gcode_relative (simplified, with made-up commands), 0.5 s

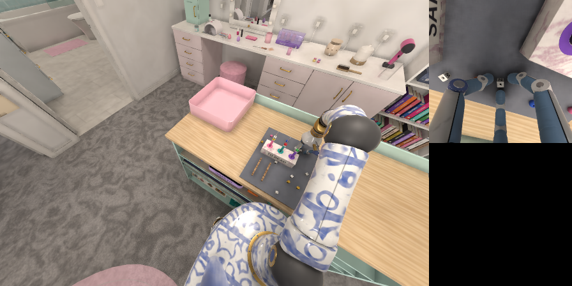R 618 14 27, 0 -1 -100, 15 99 -1, 29, tips 0 -23 147, 20 11 147, -19 11 147. Base. Camera 0 190 715, 47 31 -83, 55 -83 0

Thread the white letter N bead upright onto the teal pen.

G91 G1 X0.0 Y0.2 Z-0.7 A0.0 B0.0 C0.0 S18.5
M100 (thumb) 0.0 4.7 0.0
M100 (index) -6.0 -3.1 0.1
M100 (middle) 5.0 -3.1 0.0
